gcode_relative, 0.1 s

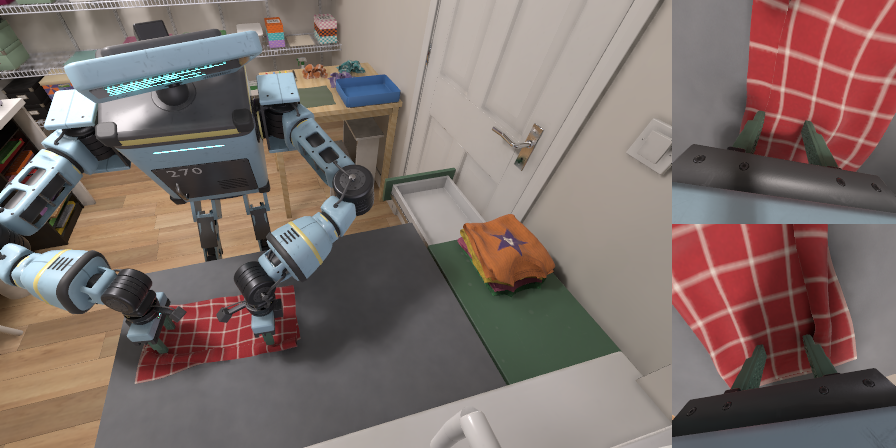R 497 -133 776, 5 0 -100, 99 -13 5, 52. L 532 126 775, 4 -1 -100, -100 4 -4, 52. Base. Camera 917 217 1553, -67 15 -73, 22 98 0

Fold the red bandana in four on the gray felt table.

T1 G91 G1 X1.5 Y0.2 Z0.5 A0.0 B0.0 C0.0 S54.8
T2 G91 G1 X-1.2 Y0.0 Z0.1 A0.1 B0.2 C0.0 S55.3
